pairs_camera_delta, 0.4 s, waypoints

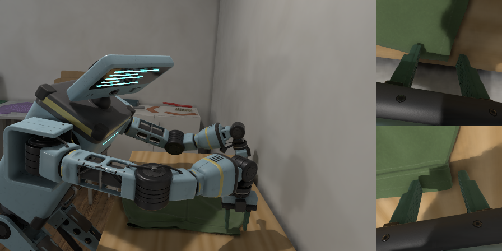R 160 335 954, -6 96 26, 100 6 -2, 50. L 265 222 1374, 17 95 24, 4 -25 97, 50. Base. Camera 1370, 6 -96 -26

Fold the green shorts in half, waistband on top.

R: position x=-1 y=+11 z=+3 rotation rx=+0.1 ry=+0.0 rz=+0.0 | L: position x=+2 y=+12 z=+3 rotation rx=+0.1 ry=+0.0 rz=-0.2 | base forward=+0 left=+0 turn_left=+0.0
